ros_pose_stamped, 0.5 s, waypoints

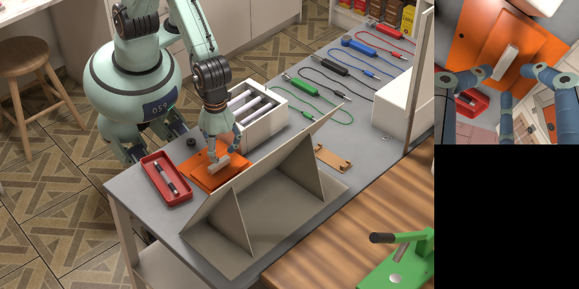R 484 -143 82, 0 0 -100, 100 -2 0, 41, tips 0 -29 146, 25 14 147, -25 14 147. Base. Camera 1427 -918 1218, -57 47 -67, 68 73 -7
pose: {position: {x: 0.4842, y: -0.1427, z: 0.0820}, orientation: {x: 0.712, y: 0.702, z: 0.000, w: 0.003}}
gripper: {position: 0.0413}
thumb: {thumb_x: 0.0000, thumb_y: -0.0287, thumb_z: 0.1464}
index: {index_x: 0.0250, index_y: 0.0143, index_z: 0.1466}
middle: {middle_x: -0.0248, middle_y: 0.0141, middle_z: 0.1467}
base: {forward: 0.0000, left: 0.0000, turn_left: 0.000}

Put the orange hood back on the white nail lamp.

pose: {position: {x: 0.4849, y: -0.1428, z: 0.0342}, orientation: {x: 0.712, y: 0.702, z: 0.004, w: -0.014}}
gripper: {position: 0.0417}
thumb: {thumb_x: 0.0000, thumb_y: -0.0288, thumb_z: 0.1463}
index: {index_x: 0.0245, index_y: 0.0141, index_z: 0.1466}
middle: {middle_x: -0.0245, middle_y: 0.0143, middle_z: 0.1461}
base: {forward: -0.0002, left: -0.0002, turn_left: 0.000}
